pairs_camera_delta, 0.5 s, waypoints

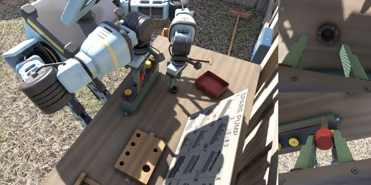R 0 -63 766, 0 64 77, -47 68 -56, 31. L 168 -54 982, 0 63 77, -61 61 -50, 58. Base. Camera 784, -1 -64 -77

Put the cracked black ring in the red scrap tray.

R: position x=-21 y=-53 z=+39 rotation rx=+0.2 ry=-0.1 rz=+0.0 grip=-31 | L: position x=+1 y=+15 z=+8 rotation rx=-0.3 ry=+0.6 rz=+0.1
